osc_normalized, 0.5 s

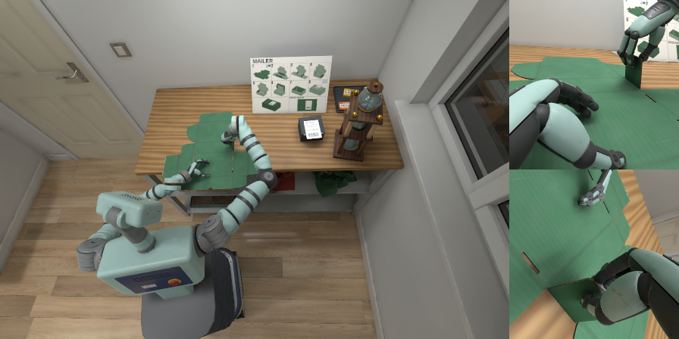R 610 -333 904, 22 -19 -96, 14 98 -16, 0, tips 14 37 101, 17 47 103, 4 49 103. L 498 -190 866, 2 -80 -60, -99 7 -12, 58, tips 14 -4 104, 18 -74 105, 3 -75 105. Base. Camera -166 -419 2001, 47 -1 -88, -16 -98 -8

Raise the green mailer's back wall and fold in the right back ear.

[0.000, 0.008, -0.001, -0.064, 0.002, 0.002, 1.00, 0.005, 0.030, -0.011, -0.003, -0.031, -0.010, -0.001, -0.022, -0.002, 0.000, 0.000, 0.000, 0.000, 0.000, 0.000, -0.41, -0.011, -0.004, -0.001, 0.000, 0.000, 0.000, 0.002, 0.006, 0.002, 0.000, 0.000, 0.000]
